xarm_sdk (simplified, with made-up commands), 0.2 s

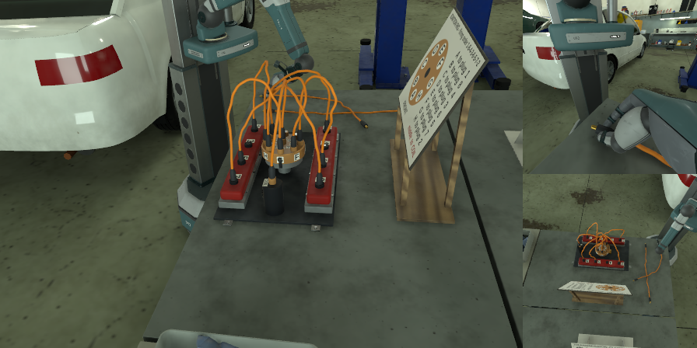R 400 -6 869, -36 -54 -76, -79 61 -7, 3, tips 15 33 124, 16 57 125, 7 44 63. Base. Camera 1786 -1186 1660, -65 52 -55, 66 75 -7
arm.set_servo_cartesian([400.3, -6.3, 868.8, -175.0, -40.4, -131.0])
arm.set_gripper_position(25)
arm.move_thumb(15.1, 32.8, 123.5)
arm.move_index(16.0, 57.1, 124.9)
arm.move_middle(6.9, 44.1, 62.8)
base.move(0.0, 0.0, 0.0)

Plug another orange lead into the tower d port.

arm.set_servo_cartesian([402.9, -8.2, 898.5, -171.7, -38.7, -134.0])
arm.set_gripper_position(0)
arm.move_thumb(18.3, 63.5, 109.8)
arm.move_index(21.9, 27.5, 109.1)
arm.move_middle(6.8, 44.1, 62.7)
